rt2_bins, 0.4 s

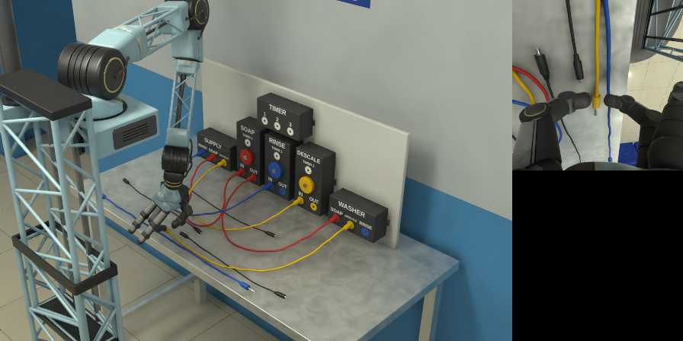R 351 110 23, -6 15 -99, -99 14 8, 20, tips 0 -23 158, 30 125 157, 0 20 160, -30 125 157. Camera -898 -1564 1382, 62 62 -48, 71 -71 0

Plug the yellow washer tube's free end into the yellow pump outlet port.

0 128 128 115 128 128 128 222 128 128 128 128 128 128 128 128 128 128 128 128
